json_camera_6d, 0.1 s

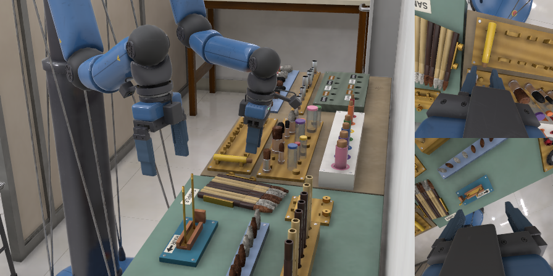R -81 41 1198, 12 94 33, -56 33 -76, 94. L 118 18 1594, -9 90 42, 28 -38 88, 33. Base. Camera 704, -2 -92 -39
{"right": {"position": [-0.081, 0.041, 1.198], "rotation": [0.823, 0.089, -0.561, -0.555, 0.335, -0.761], "gripper": 0.094}, "left": {"position": [0.118, 0.018, 1.594], "rotation": [-0.954, -0.202, 0.221, 0.284, -0.378, 0.881], "gripper": 0.033}, "base": [0.000, 0.000, 0.000]}

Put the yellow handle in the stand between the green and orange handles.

{"right": {"position": [-0.081, 0.041, 1.198], "rotation": [0.823, 0.089, -0.561, -0.555, 0.335, -0.761], "gripper": 0.094}, "left": {"position": [0.119, 0.033, 1.600], "rotation": [-0.951, -0.229, 0.207, 0.283, -0.382, 0.880], "gripper": 0.033}, "base": [0.000, 0.000, 0.000]}
